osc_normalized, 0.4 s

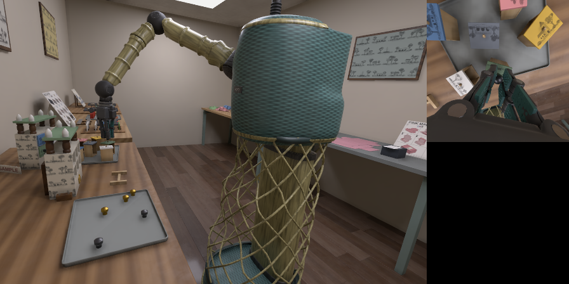R 691 -446 113, 0 -1 -100, -64 -77 1, 15. Base. Camera 719 800 394, -45 -86 -25, -89 45 6

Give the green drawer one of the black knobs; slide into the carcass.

[0.005, 0.007, -0.065, 0.000, 0.000, 0.000, 1.00, 0.000, 0.000, 0.000]
